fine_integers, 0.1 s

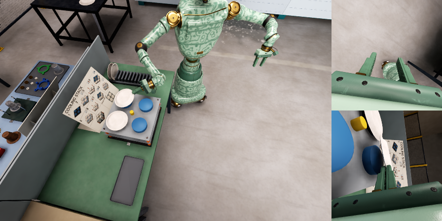R 492 -632 212, 18 -96 -21, 4 -21 98, 1. L 469 351 217, 24 -11 -96, -8 -99 9, 50. Base. Camera 1190 -544 1127, -48 10 -87, 23 97 -2
49178,-63172,21230,17769,1616,1287,130,46887,35086,21665,30140,-961,3766,5035,0,0,0

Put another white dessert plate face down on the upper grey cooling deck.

49159,-63260,20946,17786,1628,1283,16,46862,35078,21675,30157,-942,3751,5035,-1,-2,-1
